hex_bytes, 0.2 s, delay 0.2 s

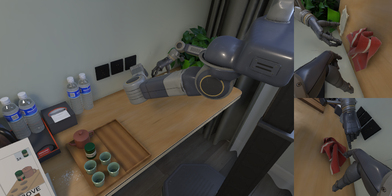R 131 647 1103, -4 100 0, -96 -4 -26, 96, tips 15 -12 123, 23 106 124, 6 106 125, -10 40 66, -21 39 60. L -33 645 1039, -44 76 47, -71 3 -71, 71, tips 15 12 123, 15 -104 124, 6 -43 74, -10 -40 66, -22 -39 60. Base. Camera 1472, 3 61 79, 100 -4 0

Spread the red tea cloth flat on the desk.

8008008008008008002CB80187A80280D77180480077B8008008008008008008008008008008008008007CB80077F7F8800886802800800800800800800800800800800800800
